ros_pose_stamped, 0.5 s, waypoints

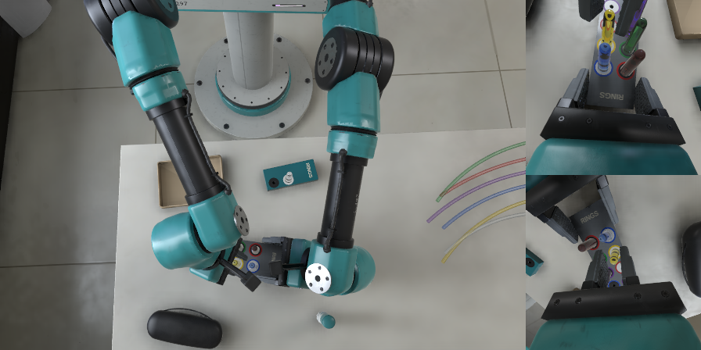R 828 16 74, 15 39 -91, 93 -36 0, 23. L 819 86 23, -9 -79 -61, -99 12 -1, 70. Camera 853 83 913, -24 -2 -97, -3 100 -1
right_pose: {position: {x: 0.8277, y: 0.0156, z: 0.0741}, orientation: {x: -0.805, y: -0.554, z: -0.175, w: 0.119}}
right_gripper: {position: 0.0225}
left_pose: {position: {x: 0.8189, y: 0.0860, z: 0.0231}, orientation: {x: 0.594, y: -0.671, z: 0.297, w: 0.329}}
left_gripper: {position: 0.0699}

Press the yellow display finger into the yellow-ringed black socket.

right_pose: {position: {x: 0.8284, y: 0.0153, z: 0.0597}, orientation: {x: -0.806, y: -0.553, z: -0.176, w: 0.118}}
left_pose: {position: {x: 0.8182, y: 0.0851, z: 0.0157}, orientation: {x: 0.594, y: -0.672, z: 0.297, w: 0.328}}
left_gripper: {position: 0.0550}
